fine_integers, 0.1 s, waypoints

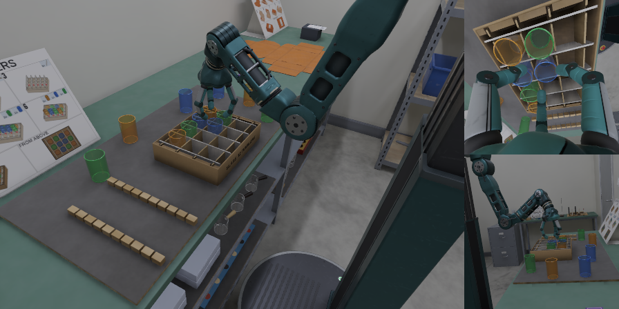R 457 -68 123, 1 1 -100, -70 71 0, 56, tips 0 -37 152, 31 18 152, -31 18 152. Base. Camera 57 622 569, 34 -72 -61, -88 -47 5
45702,-6765,12331,-11831,28996,100,5584,0,-3654,15222,3128,1806,15241,-3118,1800,15223,0,0,0

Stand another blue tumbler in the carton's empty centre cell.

55266,-12855,13469,-11846,29022,128,6789,0,-4253,15218,3637,2138,15247,-3680,2105,15229,2,0,-3
